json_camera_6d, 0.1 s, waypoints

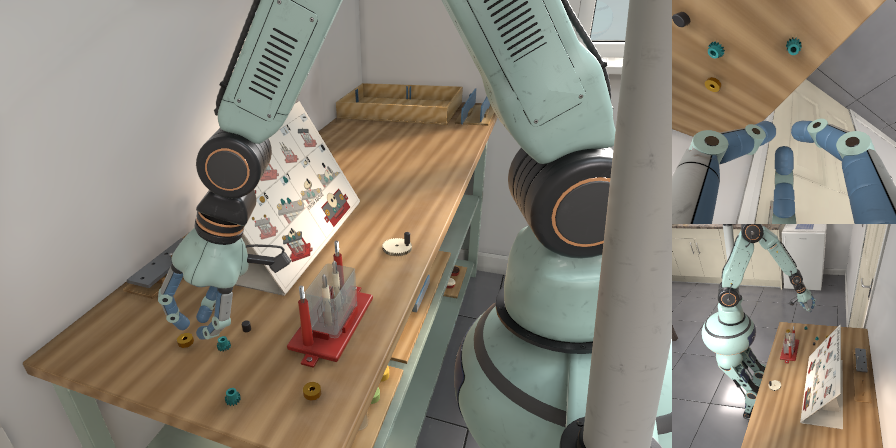R -192 134 692, -30 84 46, -26 39 -88, 18, tips 0 -17 147, 15 8 147, -14 9 146. Base. Camera 1421, -7 -87 -49
{"arm": {"position": [-0.192, 0.134, 0.692], "rotation": [0.915, 0.390, -0.103, -0.264, 0.388, -0.883], "gripper": 0.018, "thumb": [0.000, -0.017, 0.147], "index": [0.015, 0.008, 0.147], "middle": [-0.014, 0.009, 0.146]}, "base": [0.000, 0.000, 0.000]}

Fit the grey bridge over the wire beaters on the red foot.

{"arm": {"position": [-0.226, 0.118, 0.752], "rotation": [0.852, 0.443, -0.281, -0.454, 0.355, -0.817], "gripper": 0.122, "thumb": [0.000, -0.073, 0.147], "index": [0.064, 0.036, 0.147], "middle": [-0.064, 0.036, 0.147]}, "base": [0.000, 0.000, 0.000]}
